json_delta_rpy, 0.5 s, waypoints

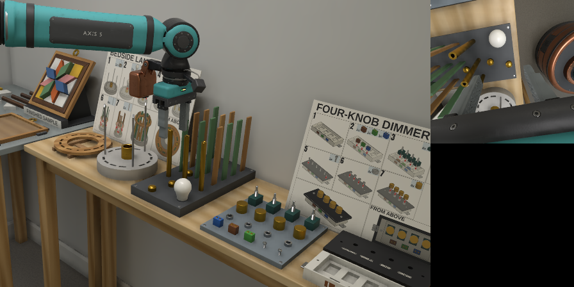R 548 -440 210, 0 1 -100, -99 11 0, 66. Camera -409 -1043 619, 83 42 -36, 47 -88 7

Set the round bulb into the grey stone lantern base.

{"arm": {"position": {"x": -0.9, "y": -36.8, "z": -88.8}, "rotation": {"roll": -0.1, "pitch": 0.0, "yaw": 34.1}, "grip": 0.56}}
